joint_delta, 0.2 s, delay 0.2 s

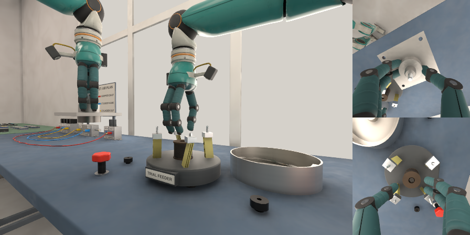R joints 127 29 -80 63 104 -93 -92, 568 31 117, 0 0 -100, -89 46 0, 54, tips 0 -36 145, 12 35 146, -12 35 146. L joints 146 70 -117 84 -58 83 67, 559 267 169, 0 0 -100, 84 54 0, 38, tips 0 28 145, 12 -28 146, -12 -28 146. Torso joints 397. Base. Camera 188 9 145, 99 10 -2, 10 -99 0

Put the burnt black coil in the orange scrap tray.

R460497493523471535513484t500514498i500489499m500489499 L502500501500501502500485t500469486i500525491m500525491
